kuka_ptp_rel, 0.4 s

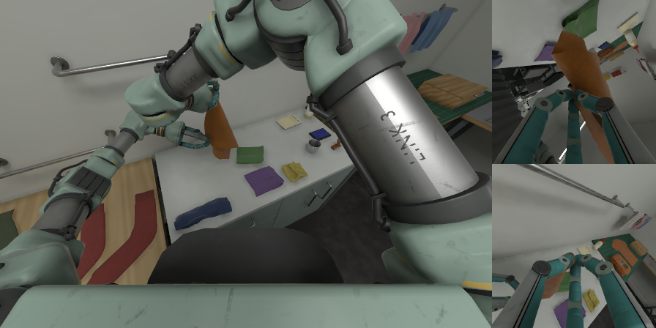R joints 123 -20 -122 85 -146 105 2, 595 102 831, 88 -31 -37, -33 -94 0, 0, tips 0 -8 148, 6 4 148, -4 5 148. L joints 55 36 -46 59 150 -95 -145, 590 165 623, 1 -92 -40, 100 1 0, 2, tips 0 8 149, 8 -6 149, -8 -5 149. Torso joints 465. Base. Head 0 52. Camera 103 3 1093, 62 0 -79, 0 -100 0

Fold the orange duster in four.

R: GRIP(19.4)
L: GRIP(11.2)
L: SET_thumb({thumb_x 0.0, thumb_y -14.5, thumb_z -8.5})
L: SET_index({index_x -18.4, index_y 10.8, index_z -13.6})
L: SET_middle({middle_x 16.3, middle_y 9.1, middle_z -13.6})
